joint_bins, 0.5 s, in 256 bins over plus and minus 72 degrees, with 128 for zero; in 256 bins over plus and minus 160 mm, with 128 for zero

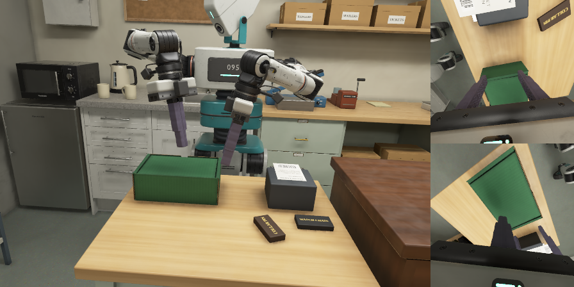R joints 109 19 -108 56 -64 78 -18, 629 -118 159, 14 19 -97, -79 62 1, 0. L joints 85 5 -65 53 79 -95 135, 594 3 116, 4 -24 -97, 100 0 5, 82. Torso joints 382. Base. Camera 1373 22 417, -94 -6 -32, -8 100 3

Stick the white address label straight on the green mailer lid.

127 123 127 119 128 129 132 0 131 141 117 171 110 131 107 48 128 128 128 128
